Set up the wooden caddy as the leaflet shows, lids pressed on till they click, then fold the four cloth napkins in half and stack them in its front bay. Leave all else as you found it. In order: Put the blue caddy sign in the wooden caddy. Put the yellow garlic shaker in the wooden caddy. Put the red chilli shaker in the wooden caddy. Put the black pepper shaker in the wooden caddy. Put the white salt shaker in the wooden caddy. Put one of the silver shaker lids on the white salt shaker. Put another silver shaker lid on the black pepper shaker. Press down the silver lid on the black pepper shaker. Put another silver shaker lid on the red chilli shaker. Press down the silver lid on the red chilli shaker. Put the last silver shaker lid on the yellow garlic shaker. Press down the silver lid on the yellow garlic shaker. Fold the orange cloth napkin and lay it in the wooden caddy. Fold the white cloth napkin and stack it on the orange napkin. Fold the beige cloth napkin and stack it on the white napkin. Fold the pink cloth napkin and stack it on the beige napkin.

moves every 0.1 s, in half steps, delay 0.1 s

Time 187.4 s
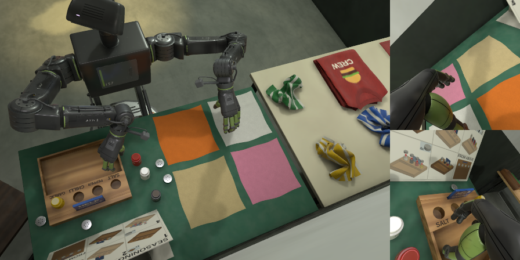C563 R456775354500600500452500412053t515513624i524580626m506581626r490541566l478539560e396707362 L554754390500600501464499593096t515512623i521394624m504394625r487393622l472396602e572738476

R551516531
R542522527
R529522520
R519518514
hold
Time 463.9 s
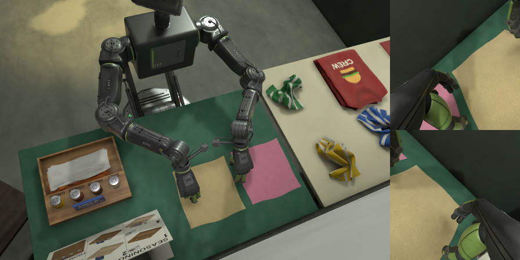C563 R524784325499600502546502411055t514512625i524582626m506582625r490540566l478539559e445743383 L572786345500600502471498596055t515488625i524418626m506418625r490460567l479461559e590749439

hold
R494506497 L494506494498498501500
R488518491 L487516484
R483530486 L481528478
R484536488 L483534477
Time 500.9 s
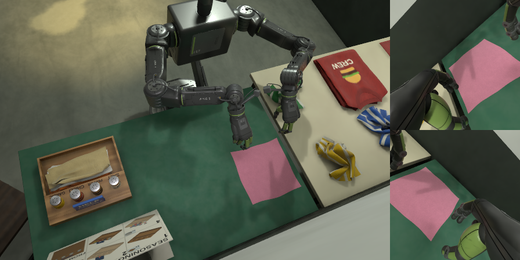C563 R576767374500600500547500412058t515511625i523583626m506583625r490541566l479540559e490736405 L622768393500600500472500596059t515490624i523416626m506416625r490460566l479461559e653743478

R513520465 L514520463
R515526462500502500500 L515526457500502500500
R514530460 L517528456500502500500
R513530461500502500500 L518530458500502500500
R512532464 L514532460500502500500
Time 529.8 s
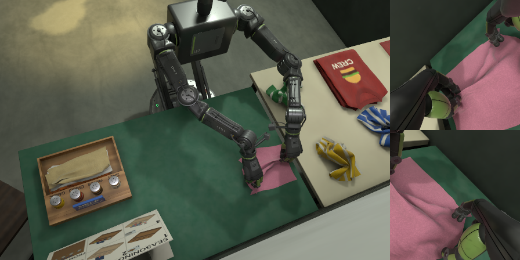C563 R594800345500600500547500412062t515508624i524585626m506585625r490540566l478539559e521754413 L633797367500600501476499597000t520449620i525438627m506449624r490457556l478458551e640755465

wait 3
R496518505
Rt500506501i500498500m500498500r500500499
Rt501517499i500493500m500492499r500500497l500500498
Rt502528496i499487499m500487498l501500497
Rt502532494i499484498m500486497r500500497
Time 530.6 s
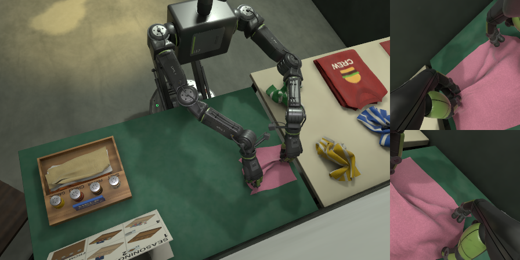C563 R594800345500600500547500412049t515517624i524584626m506577624r490540564l479539558e520754413 L633797367500600501476499597000t520449620i525438627m506449624r490457556l478458551e640755465

Rt502528493i499481497m500488497r500500497l501501497
R495518507t501511497i499481498m500492499r500500497
R494518510504500503500t500502500m500495500r500500497l500500498
Rt499495503i500486499m500498501r500500497l500500498
Rt499499501i500486498m500497500l500501498
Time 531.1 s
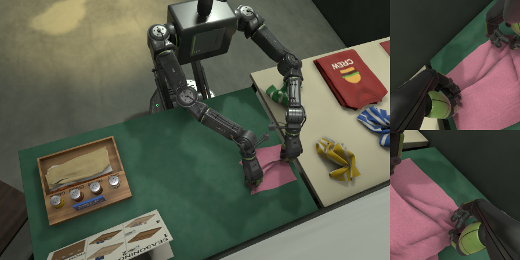C563 R594800345501600498547498412016t517540620i524576625m506565623r490540559l479540553e520755413 L633797367500600501476499597000t520449620i525438627m506449624r490457556l478458551e640755466

R493518508t500500501i499486499r500501497l500501498
R494520510t501510496i498481497m500493498
Rt501513495i498480496m499493498l500501499
Rt501512495i498479495m499493498r499501499l500501499
Ri499480496m500495499
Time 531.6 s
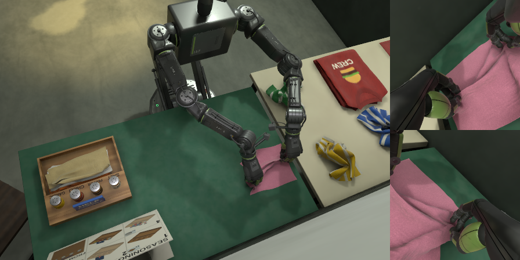C563 R594801344502600498547498412000t518550617i523570624m505558621r490541557l478541551e520755413 L633797367500600501476499597000t520449620i525438627m506449624r490457556l478458551e640755466

Ri499482497m500495499r500501499
Rt500505498i499483496m500494498r500502499
Rt500506498i498483496m500493498
Rt500507497i498483495m500492497
Rt500508497
Ri498483495
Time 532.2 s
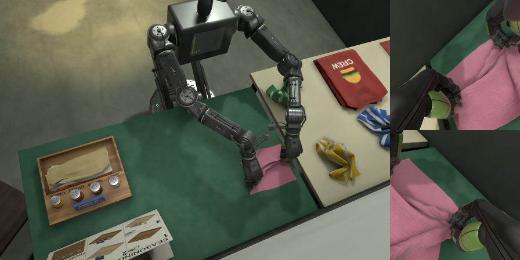C563 R594800344502600498547498412000t519551617i524565625m506557623r490543556l478542551e520755413 L633797367500600501476499597000t520449620i525438627m506449624r490457556l478458551e640755466

Rm499492496
R492520511t499509496i497483495m499491496
hold
Ri497482495
Rm500491496
Rt499510495i498482494
Ri498482494
Ri497481494m501491496
hold
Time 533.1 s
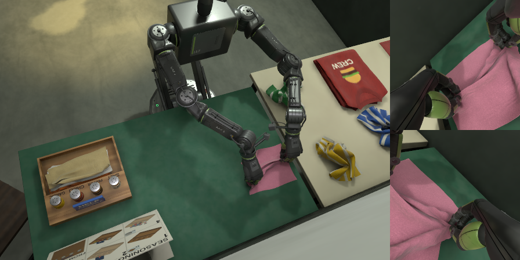C563 R594800344502600498547498412000t519551618i524564626m505555623r490543556l478542551e520754412 L633797367500600501476499597000t520449620i525438627m506449624r490457556l478458551e640755466

Rt499508496i497483494m500492496
R491520509t498507498i498484495m499493497
R491516509t498505498
R492512511t498504498i498485495
R494508510t498504498m500494497
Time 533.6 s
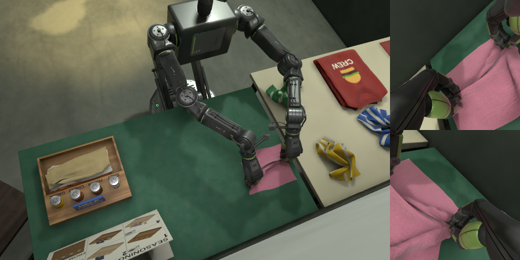C563 R594800345501600499547498412000t520552619i524563626m505554623r490543556l478542551e520754412 L633797367500600501476499597000t520449620i525438627m506449624r490457556l478458551e640755466

R494504510t498504499
R495498507i498486496m500495498 L500496500
R495492507t498504499i498487496
R497486506 L497498499
R496482505i498487496
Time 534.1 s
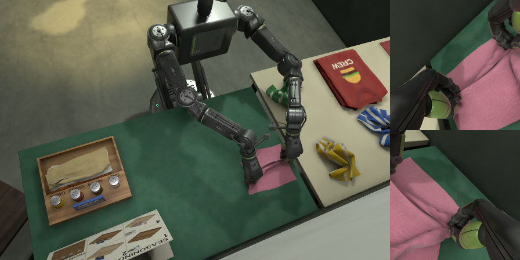C563 R593799346500600500547501412000t519550620i524561626m505553624r490543556l478542551e519754412 L633797367500600501476499597000t520449620i525438627m506449624r490457556l478458551e640755465

R497478504 L498496501
R497476504 L500490500
R498472505m500495498 L500482500
R498470505 L498476501
R497470504 L497470499
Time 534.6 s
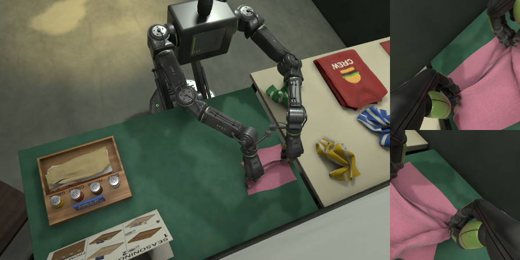C563 R593792346500600501548501412000t519549620i524559626m505552624r490543556l478542551e519751412 L633795366500600501476499597000t520449620i525438627m506449624r490457556l478458551e640754465

R496470505t498507497 L497468499
R496466505 L500468500
R496466505 L500466500
R497466504 L499462498
R498464505 L499462498
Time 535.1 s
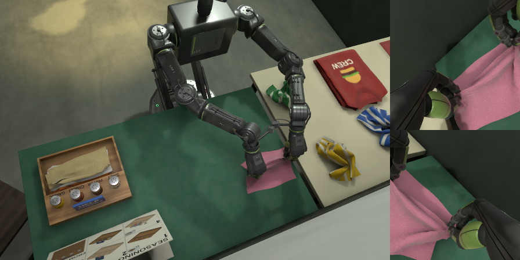C563 R593785347500600501548501412000t519549621i524559626m505552624r490543556l478542551e518747411 L633787366499600501476499597000t520449620i525438627m506449624r490457556l478458551e639750464

R498470505 L498472501
R497486504
hold
R496498502 L498498501
hold
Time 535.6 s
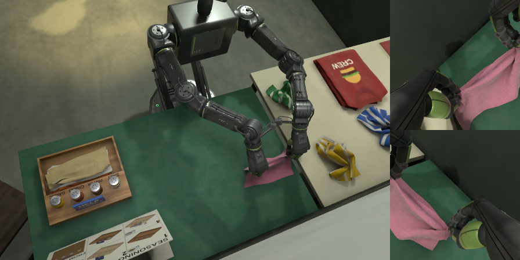C563 R593781347500600501548501412000t519549621i524559626m505552624r490543556l478542551e518745411 L633782365500600501476499597000t520449620i525438627m506449624r490457556l478458551e638748463

hold
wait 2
L497498504
hold
L497498504
hold
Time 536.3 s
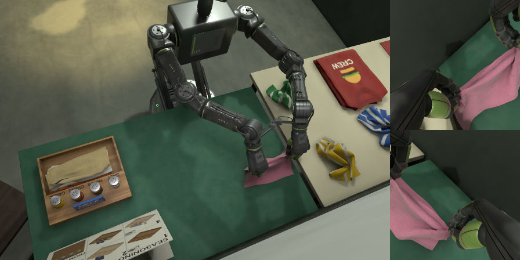C563 R593781347500600501548501412000t519549621i524559626m505552624r490543556l478542551e518745411 L633782366500600501476499597000t520449620i525438627m506449624r490457556l478458551e638748463

hold
R497486504500498500500 L498484501
R497472504500496500500 L500472500
R494458506499494498500 L498458501
R491452509499494498500 L497450504499500498500
R485446515 L491444512e499472503
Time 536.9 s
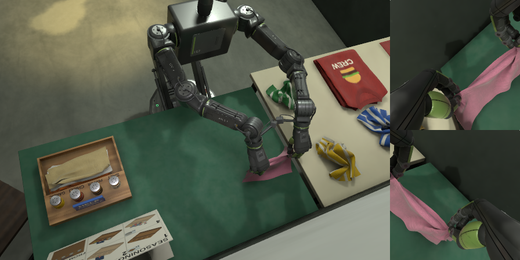C563 R592773348500600500551500414000t519549621i524559626m505552624r490543556l478542551e517742411 L633775365500600500476500597000t520449620i525438627m506449624r490457556l478458551e637744462

R480446522500498500500e476474493 L482446521e507470505
R473458533 L473458533
R463470541 L463468541
R459488546 L460484547
R460492547 L458492548
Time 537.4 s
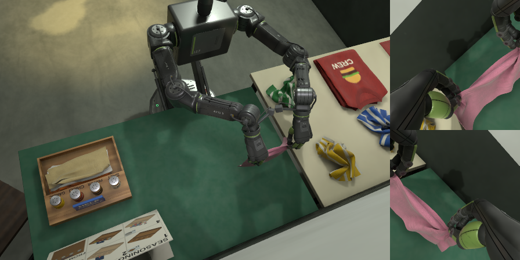C563 R585764356500600499552499415000t519549621i524559626m505552624r490543556l478542551e504739407 L627765373500600500476500597000t520449620i525438627m506449624r490457556l478458551e642740467

R459496550 L458498548
R458498548 L460498547
R458498548 L460496547
R461498549e452504497 L458496548e513498516
R461498549 L461498549
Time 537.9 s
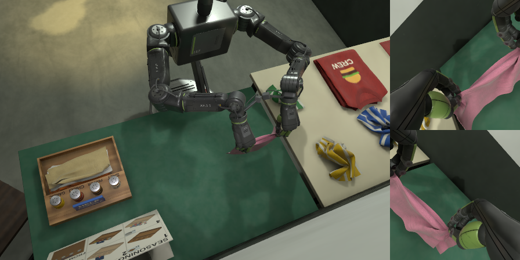C563 R573763370500600499552499415000t519549621i524559626m505552624r490543556l478542551e489742405 L614765387500600500476500597000t520449620i525438627m506449624r490457556l478458551e647741472

R461498549 L461498549
R461498549 L461498549
R461498549 L461498549
R461498549 L461498549
R462498551503500501500 L461498549
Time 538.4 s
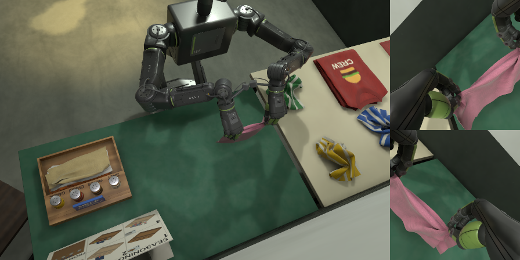C563 R563763382500600499552499414000t519549621i524559626m505552624r490543556l478542551e478744405 L605765399500600500476500597000t520449620i525438627m506449624r490457556l478458551e650742474

R464498550 L462498551
R465498549e464498506 L464500550e501494502
R466498546 L466500546e501490502
R469496542 L470498542
R475498534 L475498534
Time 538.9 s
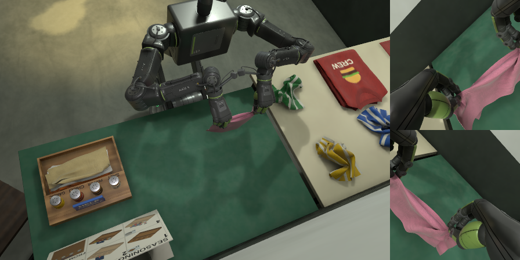C563 R552763396500600500552500414000t519549621i524559626m505552624r490543556l478542551e469744407 L594765413500600500476500597000t520449620i525438627m506449624r490457556l478458551e650740475

R482500526 L481498527
R490498515
L497498504
hold
hold
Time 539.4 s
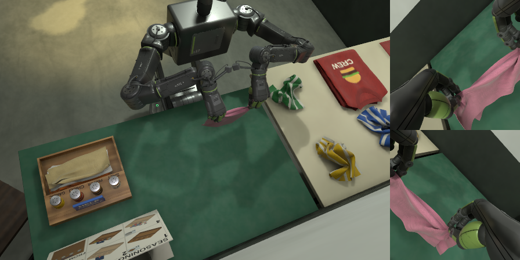C563 R550763399500600500552500414000t519549621i524559626m505552624r490543556l478542551e467744407 L591765416500600500476500597000t520449620i525438627m506449624r490457556l478458551e649740474

hold
hold
R501496502
R504496503
hold
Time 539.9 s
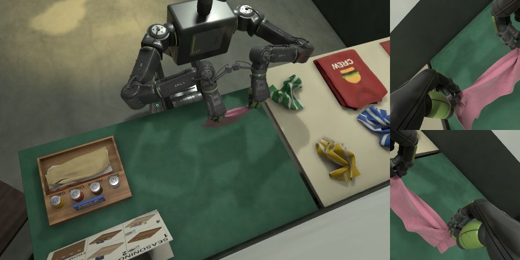C563 R550763399500600500552500414000t519549621i524559626m505552624r490543556l478542551e468744407 L591765416500600500476500597000t520449620i525438627m506449624r490457556l478458551e649740474

R501498502
hold
hold
hold
hold
